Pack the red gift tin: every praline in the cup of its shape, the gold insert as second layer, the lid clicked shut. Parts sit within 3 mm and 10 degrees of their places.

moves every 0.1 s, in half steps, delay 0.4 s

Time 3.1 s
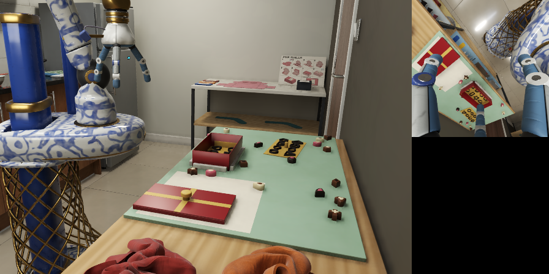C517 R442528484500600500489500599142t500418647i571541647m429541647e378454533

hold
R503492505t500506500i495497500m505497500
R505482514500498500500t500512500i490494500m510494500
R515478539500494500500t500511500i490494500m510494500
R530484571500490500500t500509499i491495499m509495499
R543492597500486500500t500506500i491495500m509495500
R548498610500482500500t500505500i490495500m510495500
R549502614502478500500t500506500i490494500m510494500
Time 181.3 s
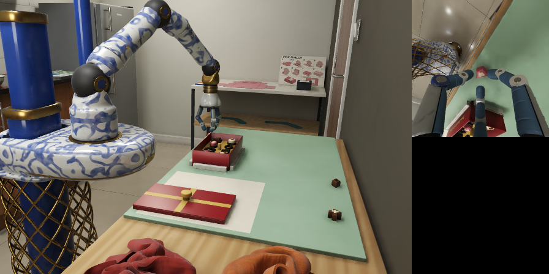C517 R508591592501600493596497473031t500476647i521511647m479512647e459481551

R500510500
hold
hold
hold
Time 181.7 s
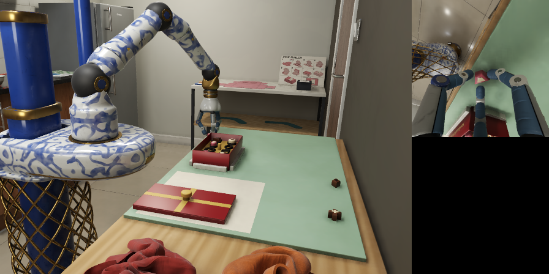C517 R508596592501600493596497471031t500476647i521511647m479512647e460483552

Rt500503500i497499500m502499500
R500500500t500505500i495498500m504498500
Rt500505500
Rt500505500i495497500m504497500
Rt500505500i495497500m504497500
Rt500501500i499499500m502499500
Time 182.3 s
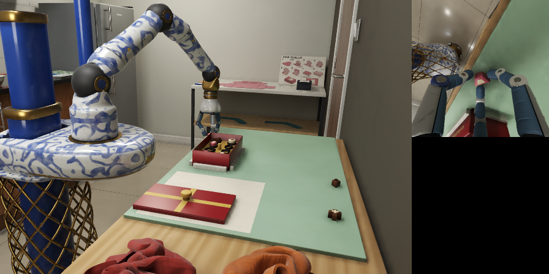C517 R508597592501600493595497470030t500477647i520511647m480512647e460484553

Rt500503498i496497497m504498498
hold
R500498500i496498498
R500488500
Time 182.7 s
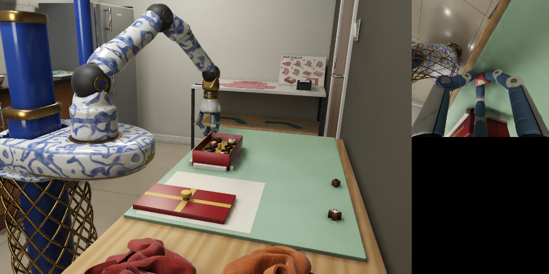C517 R508597592501600493595497470021t500482647i516509647m483510647e460484553

R500474498
R502456490500498500500
R503440478498492500500
R508440448498484500500
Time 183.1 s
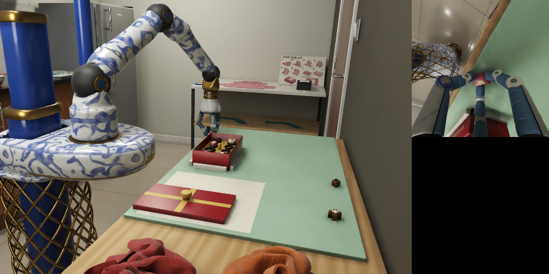C517 R508597592501600493595497470020t500482646i515509646m484509647e460484553

R511452418496478499500
R516466397494472499500
R518478389494466499500
R517486387494464499500
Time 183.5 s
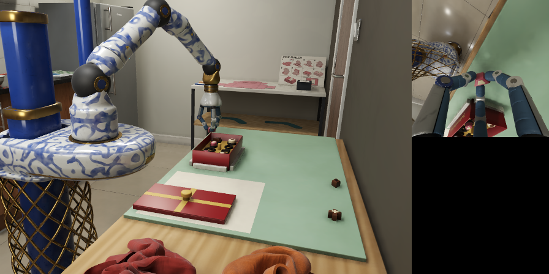C517 R509588590502600493596497473020t500483646i515509647m484509647e458479549

R517490385494466499500
R517494385494466499500
R519498387494466499500
R516500389494466499500
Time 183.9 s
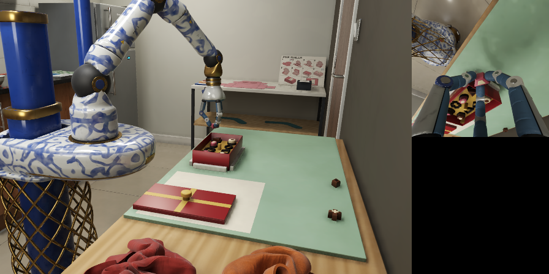C517 R512580569505599491600495493020t500483646i515509647m484509647e457469537

R515504395495468497500
R513510409495474497500
R511516429497480497500
R508524459498488500500
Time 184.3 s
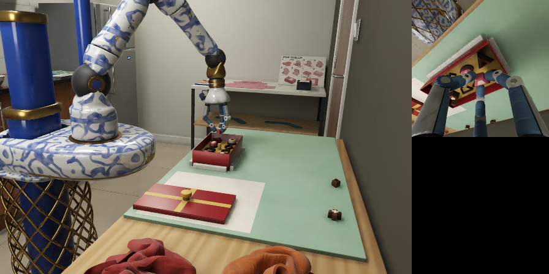C517 R516579545509599489598493519020t500483646i515509647m484509647e456463524

R502530482
R501526496
R500518500
R500508500
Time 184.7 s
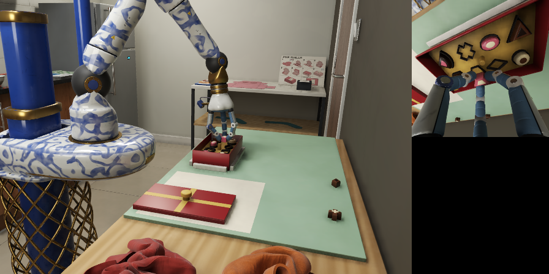C517 R519580526513598488593492537020t500483646i515509647m484509647e457461516

hold
hold
R498500500500494500500
R498502500500490500500
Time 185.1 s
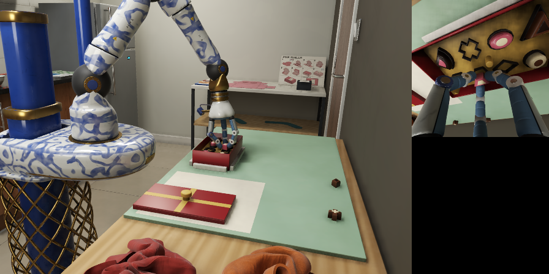C517 R520586522513598488591493540020t500483646i515509647m484509647e460463516

R498504500500492500500
R500506500t500502499i497497498
R500506500
R500506500
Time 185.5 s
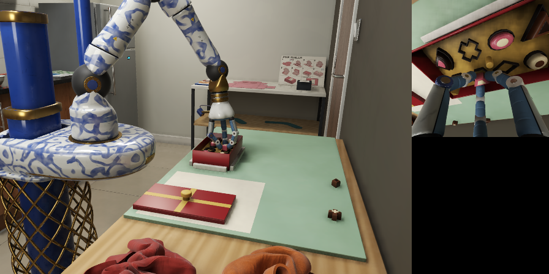C517 R520587522513598488591493542020t500483646i515509647m484509647e460463516

hold
hold
R500500500
hold
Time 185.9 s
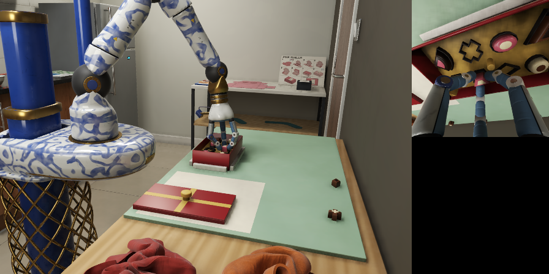C517 R520588522514598489589493545020t500482646i515509647m484509647e461464516

Ri498498499
Rt500501500i499499500m501500500
Rt500499500i501500500m499500500
Rt500498500i501501500m499501500
Ri501501500m498501500
hold
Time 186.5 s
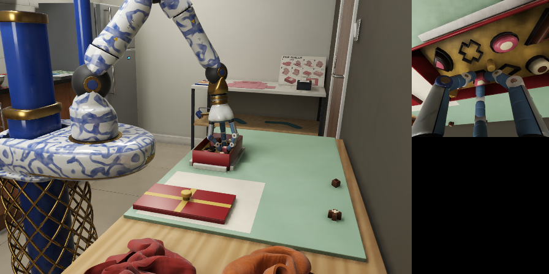C517 R520589522514598489589493545020t500482646i515509646m484509647e461464516

R500496500t500499500i501501500m499500500
R500482500e487492503
R500464498i501501500
R503456495
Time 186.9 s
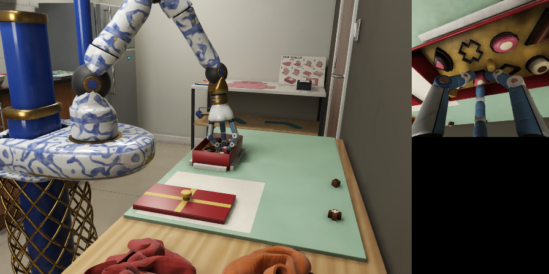C517 R520589522514598489589493545023t500480646i516509647m482510647e461464516

R510456484500502498500
R529466456500504498500
R548478427502508499500
R561488408505512497500
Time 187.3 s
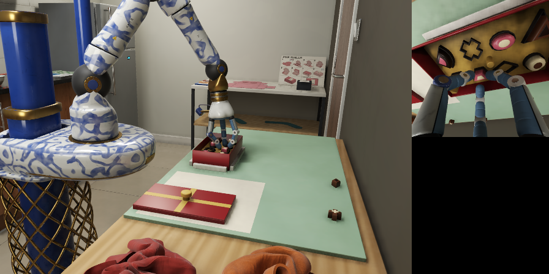C517 R520585522514598489589492545025t500480646i517510647m481510647e459462516

R565494400506514493500
R566496396508518494500
R566498394508520494500
R566500394508520492500
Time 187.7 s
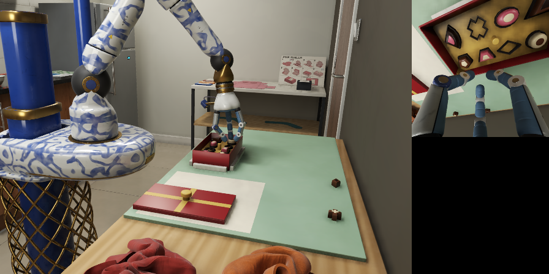C517 R526577513515598490590491542025t500479646i518511647m481510647e458460511

R566500396508520492500
R566502396508520492500
R566504396508520492500
R566504396508520492500
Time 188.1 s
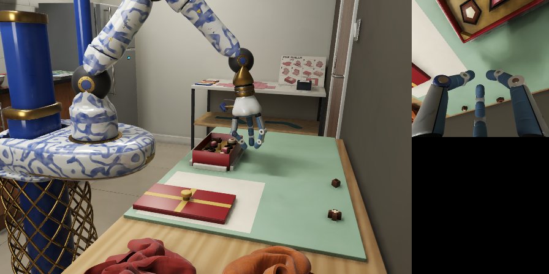C517 R538576494517598493594486531025t500479646i518511647m481510647e465465500

R566504396508522494500
R568508397510522494500
R568512397510520492500
R567516399508518492500
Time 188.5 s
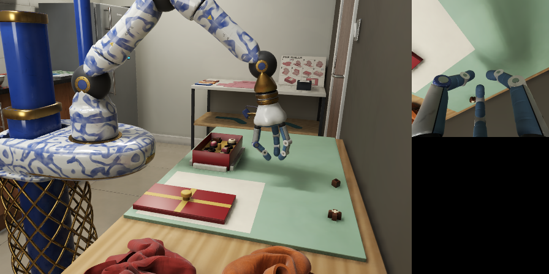C517 R554577469521598497597480514025t500479646i518511647m481510647e474473488

R564522404508516494500
R553534424505514495500
R538542445505510495500
R521538470503506497500
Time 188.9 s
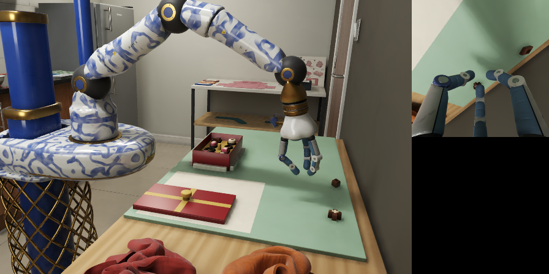C517 R567578449524597500597476499025t500479646i518511647m481510647e483488475

R509532490
R502518499
hold
R502500500
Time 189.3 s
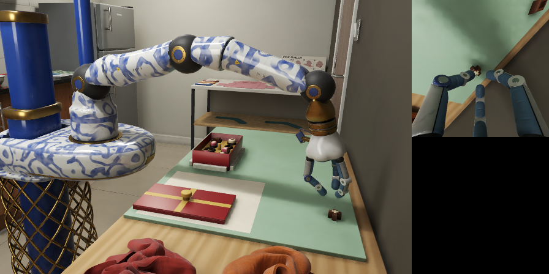C517 R579584430527596503595473486025t500479646i518511647m481510647e490513464

hold
hold
R498500500t500497500i503501500m498502500
R498502500500498500500t500494500i505502500m496503500
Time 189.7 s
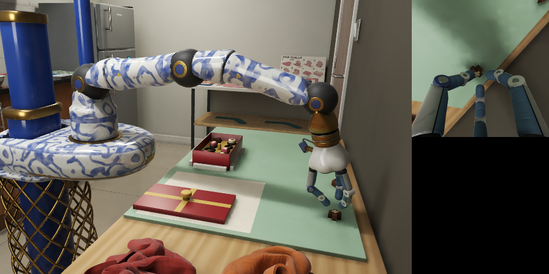C517 R580589429528596503595473485025t500479646i518511647m481510647e491518463

R498506500
R499510498t500497500i503502500
R500516498498498500500
R500524500
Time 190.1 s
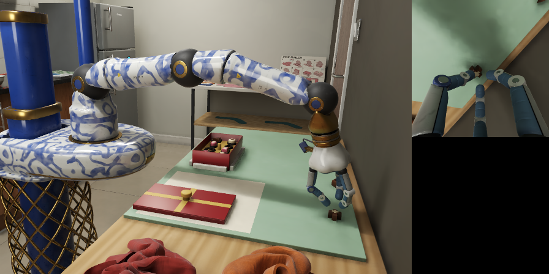C517 R580589429528596503595473485026t500479646i518511647m481510647e491518463

R500524502500500500500
R500518500
R498510500
hold
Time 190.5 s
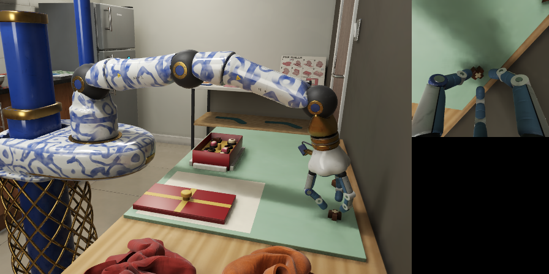C517 R580591428528596503595473487036t500474647i522513647m478513647e491519463

hold
R500500500
hold
Rt500503500i497498500m503498500
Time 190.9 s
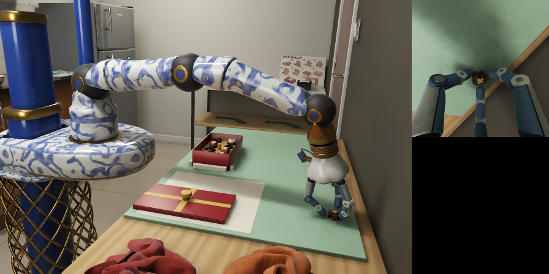C517 R580595428528596503595473487036t500474647i523513647m478513647e491521463

Rt500505500i495497500m505497500
hold
Rt500505500i495497500m505497500
Rt500505500i495497500m505497500
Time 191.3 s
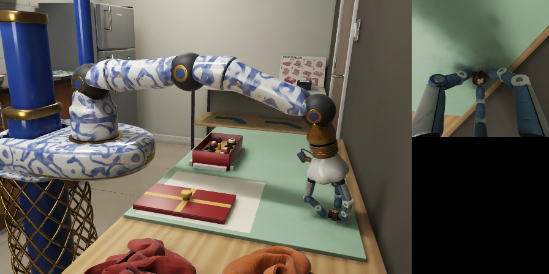C517 R580595428528596503595473487036t500474647i523513647m478513647e491521463

Rt500505500i495497500m505497500
Rt500499500i495497500m500500499
Rt500503498i497498498m505497497
R500498500t500504498i496498497m506496497
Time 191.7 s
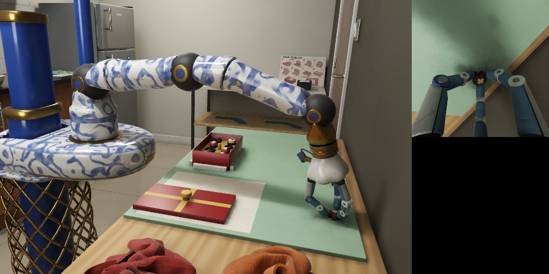C517 R580595428528596503595473487025t500479647i518510647m482510647e491521463

R500486500i498499498
R498470501m505497498
R489452512500498500500i497498499
R479440526500494500500
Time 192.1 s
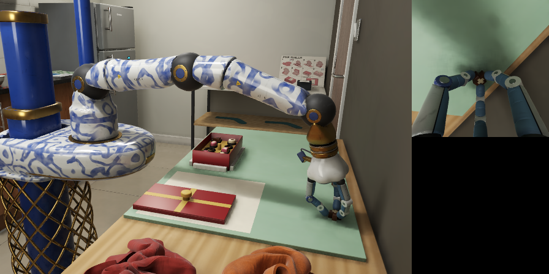C517 R580595428528596503595472487022t500480647i515509648m483510648e491520463

R458444556500490500500
R437458584500486502500
R425470597501478502500
R423482601501474502500
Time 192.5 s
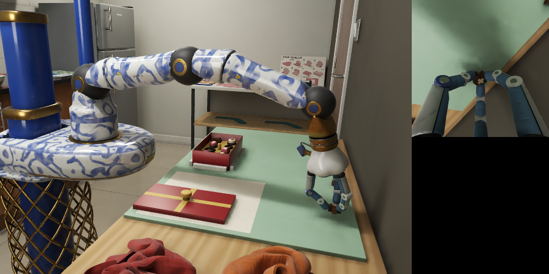C517 R579590429528596503595472487021t500481647i515509647m484510647e490514463

R425488601501470502500
R424492603501470504500
R425494601501470504500m504496498
R425496601501468504500
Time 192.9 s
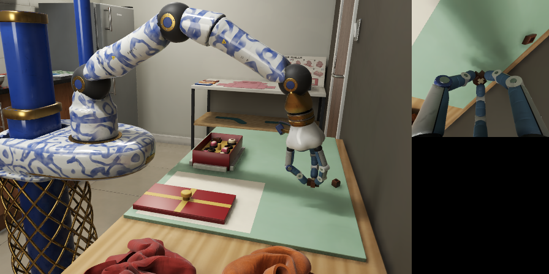C517 R568580445528596506596472498021t500481647i515509647m484510647e481488470

R425496601501468504500
R424496603501468504500
R425498601501470502500
R426500602503470503500
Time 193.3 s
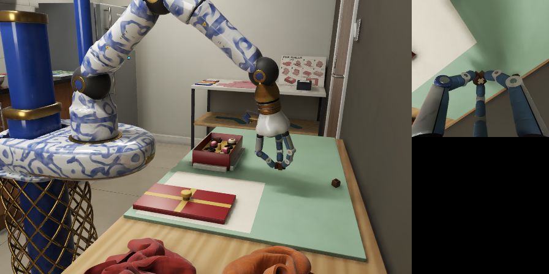C517 R551578467525596511595473518021t500481647i515509647m484510647e471473477

R426500602503468505500
R426500602501468504500
R427502600500472502500
R427506598501476502500
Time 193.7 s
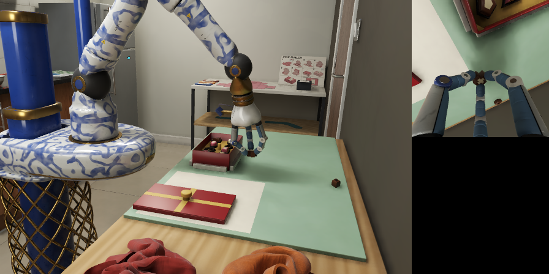C517 R535578488521596516588474539021t500481647i515509647m484510647e461464484

R436510586501482502500
R449514568501486502500
R468522542
R483530521500496502500
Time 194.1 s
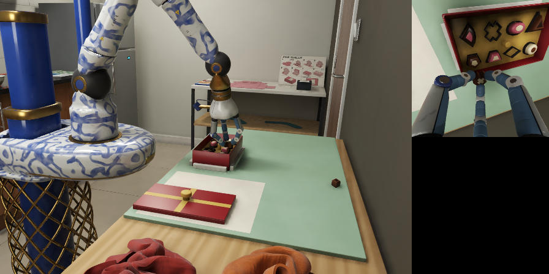C517 R519578510516597520578475558021t500481647i515509647m484510647e454458490

R494528507500498500500
R500520502
hold
R500502500
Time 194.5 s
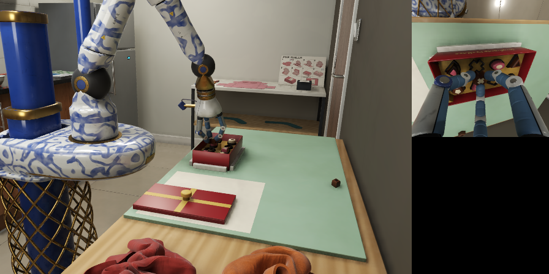C517 R508582525513597522572476565021t500481647i515509647m484510647e452457495

R500500500
hold
hold
R499500498500498500500
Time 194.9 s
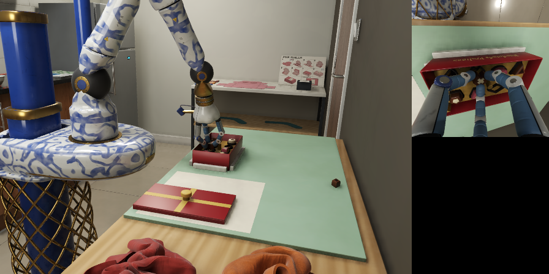C517 R507586526512597522571476566021t500481647i515509647m484510647e456459495

R499500498500496500500
R499500498
R500502498500498500500
R500504498
R500504500
